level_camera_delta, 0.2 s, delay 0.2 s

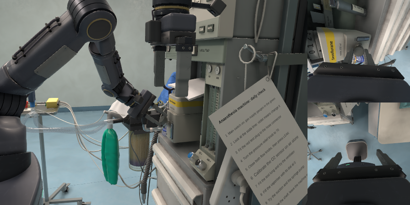R 30 59 440, 0 100 0, 29 0 -96, 110. L 33 248 866, 77 60 23, -56 80 -22, 32. Camera 360, 0 21 98, 100 -2 0

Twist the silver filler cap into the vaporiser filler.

R500500500500500500500 L499498500532524509468
